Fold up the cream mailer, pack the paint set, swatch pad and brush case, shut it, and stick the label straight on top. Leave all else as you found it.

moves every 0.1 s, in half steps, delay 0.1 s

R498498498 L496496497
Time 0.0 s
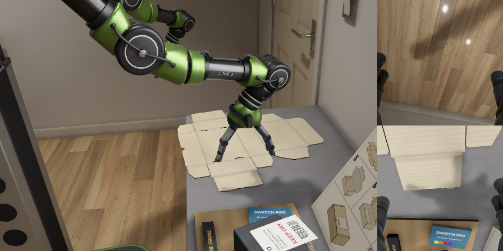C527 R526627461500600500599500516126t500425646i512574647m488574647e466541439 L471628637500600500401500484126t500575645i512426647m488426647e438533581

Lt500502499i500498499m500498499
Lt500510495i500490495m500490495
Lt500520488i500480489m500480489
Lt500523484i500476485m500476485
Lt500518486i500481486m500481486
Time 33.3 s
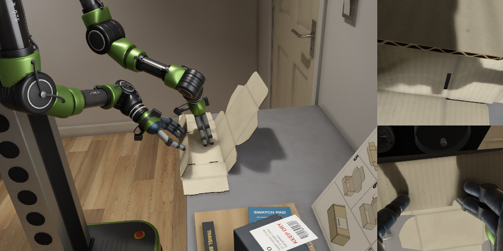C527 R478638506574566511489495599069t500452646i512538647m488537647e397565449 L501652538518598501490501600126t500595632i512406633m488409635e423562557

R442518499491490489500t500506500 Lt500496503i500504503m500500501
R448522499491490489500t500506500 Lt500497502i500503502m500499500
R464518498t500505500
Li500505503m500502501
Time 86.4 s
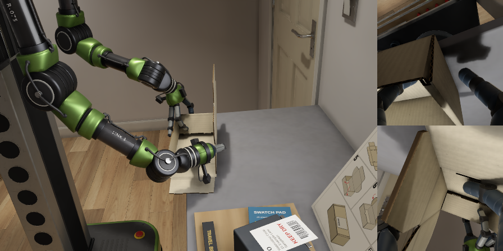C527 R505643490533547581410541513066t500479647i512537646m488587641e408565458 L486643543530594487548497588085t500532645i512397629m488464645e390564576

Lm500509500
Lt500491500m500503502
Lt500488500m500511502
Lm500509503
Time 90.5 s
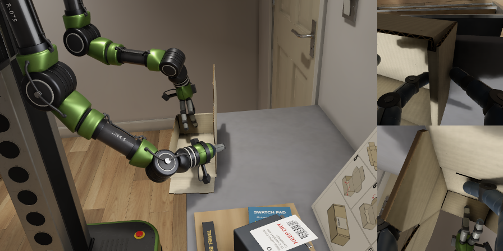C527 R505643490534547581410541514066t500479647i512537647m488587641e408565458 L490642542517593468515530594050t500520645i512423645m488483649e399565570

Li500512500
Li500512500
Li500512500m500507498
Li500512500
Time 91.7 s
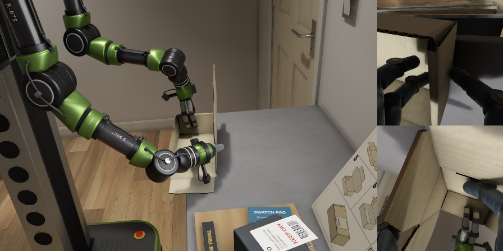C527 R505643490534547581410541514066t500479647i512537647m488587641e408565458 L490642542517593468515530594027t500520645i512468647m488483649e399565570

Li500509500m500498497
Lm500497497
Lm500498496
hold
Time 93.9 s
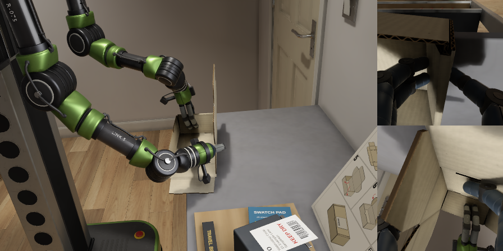C527 R505643490534547581410541514066t500479647i512537647m488587641e407565458 L491643542524597491511506599017t500515644i512479647m488481647e403565568

L501486510t500477487i500528487m500527488
L501486510i500524489m500524489
R494508504 L502486508t500481490i500517492m500519491
Ri500501500 Li500518492m500520491
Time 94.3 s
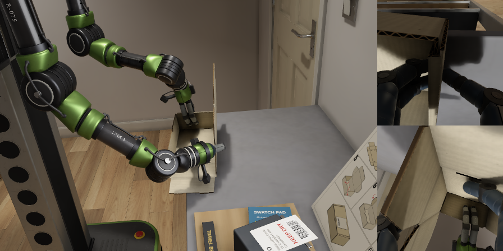C527 R505642490534547582410541514066t500479647i512537647m488587641e407565458 L491642543523597492511506599003t500509641i512489644m488489644e402565569

Ri500503499 L502488506
Ri500504499
Ri500505500
Ri500506501
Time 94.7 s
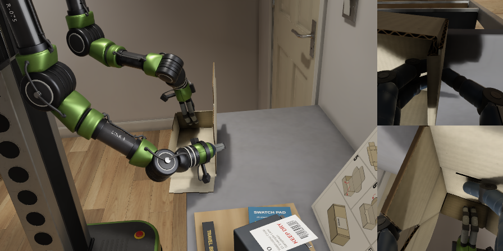C527 R505642490534547582410540514066t500479647i512537646m488587641e407565458 L491641543523597492511505599003t500508641i512488645m488488645e402565569

R492508500i500507501 L500494504
Lt500482491i500520491m500522490
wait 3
L500502504
L500508504
L500514504
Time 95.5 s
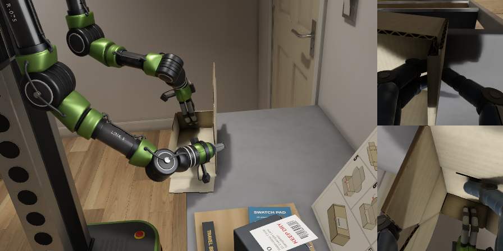C527 R505642490534547581410541514066t500479647i512537646m488587641e407565458 L491641543523597492511505599003t500508642i512488645m488488645e402565569

R494508500 L502516504
R494508500 L500520502
R494510500 L500522502
Ri500500501 L500522502
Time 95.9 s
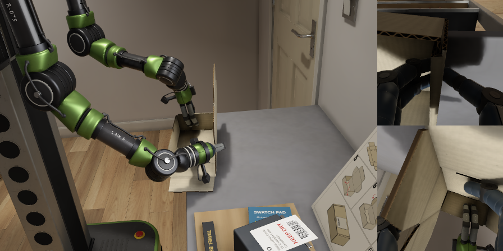C527 R505643491534547581410541514066t500479647i512537646m488587641e407565458 L491643543523597492511505599003t500508642i512488645m488488645e403565568

L500528502
Ri500501501m500508494 L498528502t500480488i500518492m500519491
Rm500508494
R496512500i500503500
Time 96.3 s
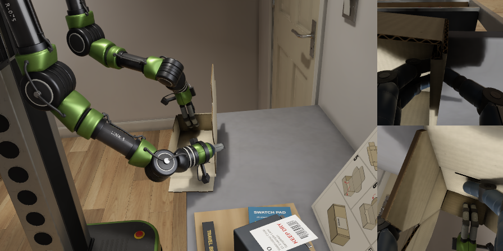C527 R504643491534547581410541514066t500479647i512536647m488586642e408565458 L491644543525597492511505599003t500508642i512489644m488489645e403565568

Ri500505500
hold
R496512500
hold
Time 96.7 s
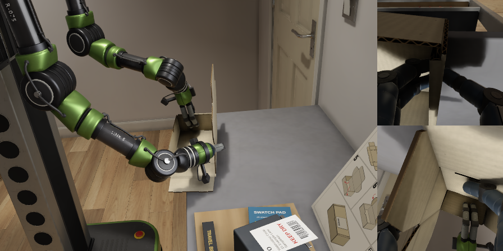C527 R504643491534547581410541514066t500479647i512536647m488586642e408565458 L491644543525597492511506599003t500508641i512488644m488488644e403565568

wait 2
Ri500502500 L498520504
Ri500503500 L498516504
Ri500504500 L490516503502494502500
Ri500505500 L482516501502490502500
Ri500506500 L470516498502486502500
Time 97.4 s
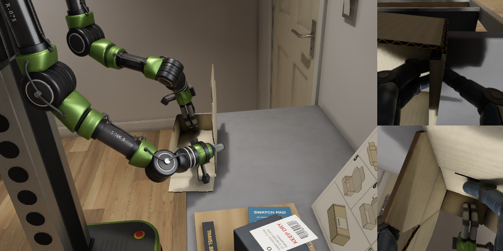C527 R504643491534547582410541514066t500479647i512536646m488586642e408565458 L491644543525597492510506599003t500508641i512488644m488488645e403565568

R496510500i500507500 L462516498500484504500
L466516498500488504500
R494508500i500501501m500508494
Rm500508494 L484516499
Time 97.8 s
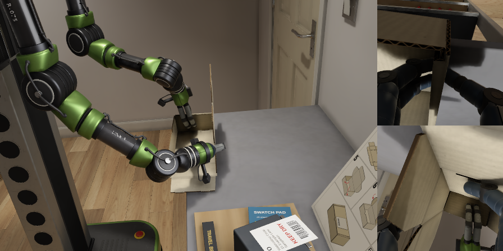C527 R504643491533547582410541513066t500480647i512537646m488588641e408565458 L488644543525597494502505600003t500508641i512489644m488488645e402565569

Ri500501502
Ri500502502
Ri500503502
Ri500504501 L490514501t500489495i500509496m500510496
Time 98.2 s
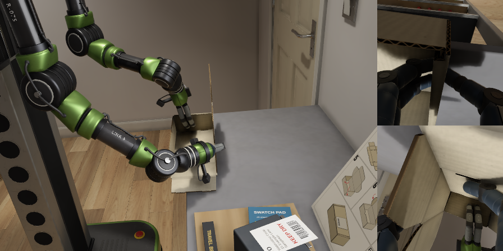C527 R504643490533548581410541513065t500480647i512537647m488588641e407565458 L488644543525597494501505600003t500509641i512489644m488488645e401565569

L494514502500502502500t500499500i500501500m500501500
L498512504500504502500t500501500i500499500m500499500
L502508504500506502500t500502500i500498500m500497500
L506484504t500503500i500497500m500497500
L504452502t500510502i500491501m500491501
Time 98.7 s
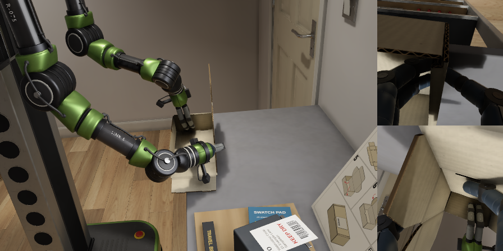C527 R504643490534547581410541513066t500480647i512537647m488588641e407565458 L487645543524597494503505600007t500511642i512486645m488486645e401565569

L502424502500502500500t500521503i500480501m500482501
L500408500t500528503i500472501m500476501
L502416506494506500500t500530502i500472501m500473501
L503436514484516499500m500480500
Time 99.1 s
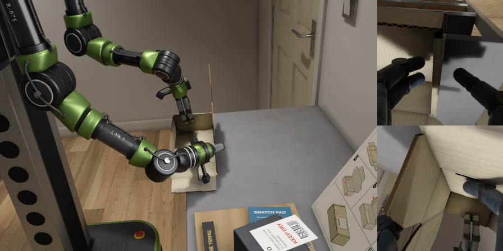C527 R504643490534547581410541513066t500480647i512537647m488588641e407565458 L488636544524597494504505600044t500530645i512468646m488469646e399565570

L505458522472524498500t500511500
L507468526466530496500
L506472530462530496500t500502500
L506472530462532496500
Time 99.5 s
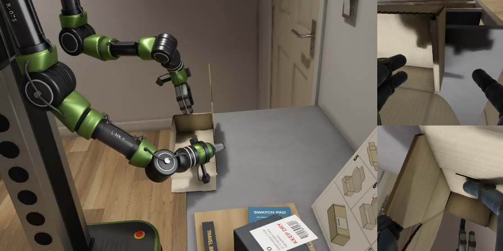C527 R504643490534547581410541513066t500480647i512537647m488588641e407565458 L489627546523595479515517597083t500550646i512450647m488450646e393565572

L508472531462532496500
L506472528464532496500
L508472529464532494500
L508474529464532494500
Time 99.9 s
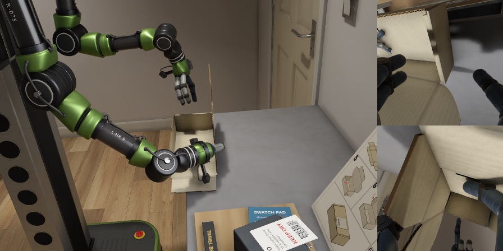C527 R504643490534547581410541513066t500480647i512537647m488588641e407565458 L490622550518588456532537587084t500551646i512450647m488450646e388564571

L510474531462532494500
L510474531462532496500
L510474529462532496500
L512474529462532496500
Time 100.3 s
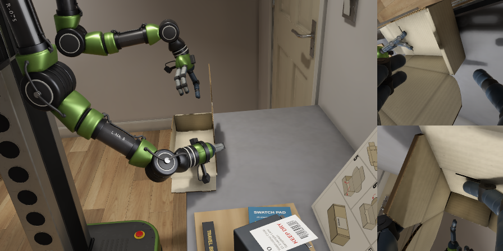C527 R504643490534547581410541513066t500480647i512537647m488588641e407565458 L491618554511576436548553570084t500551646i512450647m488450646e391565568

L527474526466530496500
L547474523470526496500
L571478514478520497500
L590484505486512497500
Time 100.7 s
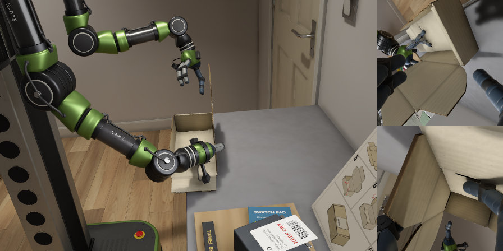C527 R504643490534547581410541513066t500480647i512537647m488588641e407565458 L494613558500562421559564550084t500551646i512450647m488450646e401565569

L583488483
L557494453
L524496433500498502500
L500496430502492506500
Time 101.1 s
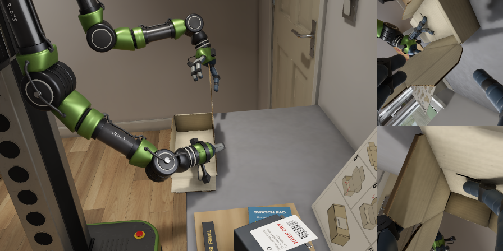C527 R504643490534548581410541513066t500480647i512537647m488588641e407565458 L507611557496557418562566542084t500551646i512450647m488450646e415564573

R496508500i500502499 L489496445503484514500
Ri500502498 L488494465505476522500
Ri500503498 L489494483506472530500
Ri500504499 L490494493506468534500
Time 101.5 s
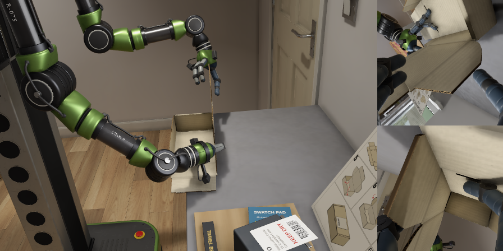C527 R504643490534547581410541513066t500480647i512537646m488588641e407565458 L507610547498558418555569547084t500551646i512450647m488450646e413564571

Rm500508494 L490494495508466535500
R494508500i500503502 L488494493508464533500
L484496491510464531500
Ri500499502m500508494 L481498487510462529500
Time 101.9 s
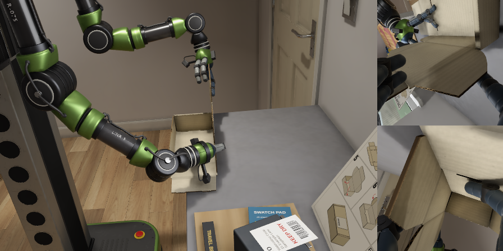C527 R505643490534547581410541513066t500480647i512538645m488589640e407565458 L506610546502561421531575558085t500552646i512450647m488450646e413564571

R494510502 L477500483511460527500
L475500475511458523500
L470502464513464513500t500498500
L463504454516480495500t500497500
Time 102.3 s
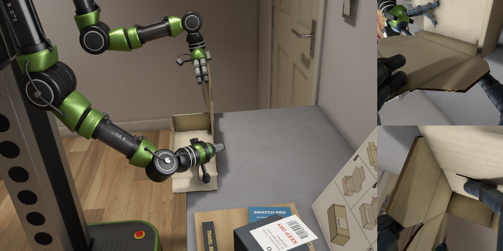C527 R504643490533547581410541513066t500480647i512537647m488589640e407565458 L503609544510566426506574567087t500553645i512450647m488450646e410565570

R494508500 L457506449517496479500
L457506447518510467500t500496500
L465504448518516463500
L475504449518520461500t500496500
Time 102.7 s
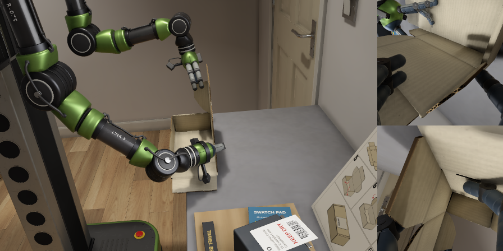C527 R504643490533548581410541513066t500480647i512537647m488589640e407565458 L497611537520572434506567574086t500553645i512450647m488450646e400565569

Ri500502499 L485504449520520459500t500496501
L493504450520522459500t500496501
Ri500503499 L503506448522520461500
Ri500504499 L513508447524520461500
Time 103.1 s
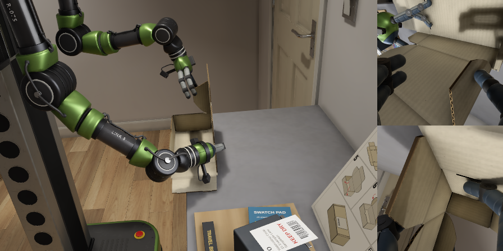C527 R504643490534547581410541513066t500480647i512537646m488589640e407565458 L494612530529574440527554580086t500553645i512450647m488450646e391565572

Ri500504500 L523512451524516465500t500495500
Ri500503501 L528512458522512473500
R494510502 L534512466517508479500
Ri500499501m500507495 L538512472515504485500
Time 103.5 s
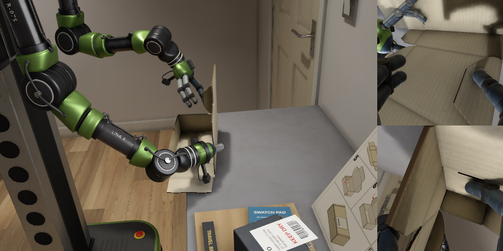C527 R505643490534547581410541513067t500480647i512539646m488589640e407565458 L498613522538576447544536582084t500551645i512450647m488450646e391564574

Ri500498502m500508494 L531510478511502489500
L521506485t500499501
Ri500498502 Lt500500501
Lt500501500
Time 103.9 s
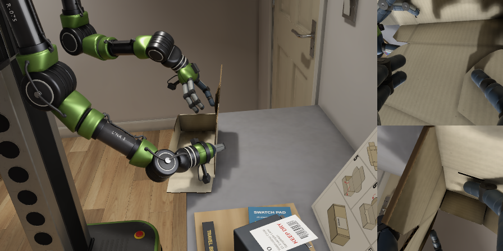C527 R505643490534547581410541514066t500480647i512537647m488589640e407565458 L502615519542576451547527584082t500549645i512450647m488450646e395565572

Ri500501500
L500500500500502500500t500502500
hold
Ri500504498m500508494 Lt500503500
Ri500505498
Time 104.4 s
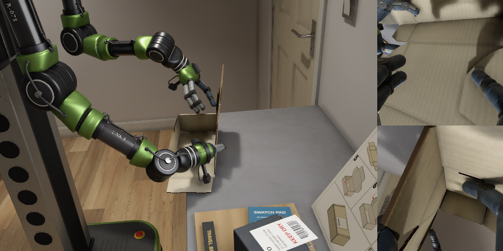C527 R505643490534547581410541514066t500480647i512536647m488590639e408565458 L503615518543576452548527584083t500549646i512450647m488450646e396565572

Ri500506497 L496500502t500497500i500504500m500505500
Ri500506498 L477502509t500489500i500512500m500513500
Ri500505500 L455502514i500512500m500513500
Ri500502503 L437504518t500489499i500512500m500512500
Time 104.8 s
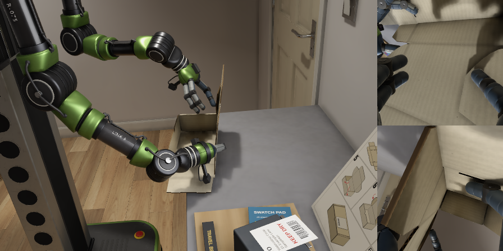C527 R505643490534547581410540514068t500480647i512539644m488590639e408565458 L503615518542576451548527584075t500546646i512454647m488455646e395565573

L427504520t500488499i500512500m500512500
Ri500497503 L424508526t500488500i500512500m500512500
Ri500496503 L424510530t500488500i500512500m500512500
L424516538t500488500i500512500m500512500
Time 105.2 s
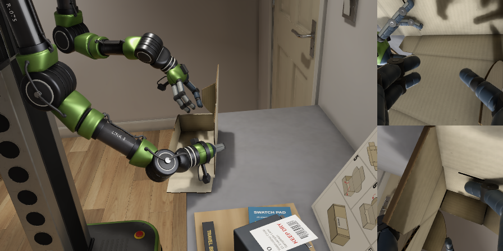C527 R505643490534547581410541514067t500480647i512538647m488590640e407565458 L492616522543576451548527584045t500532645i512469647m488470646e386564578

L428518540502502498500t500488500i500512500m500512500
Ri500502500 L452518533510510495500t500496499i500503499m500503499
Ri500505498 L479514519521522491500t500487495i500511496m500510496
L504510506529530488500t500497499i500503499m500502499
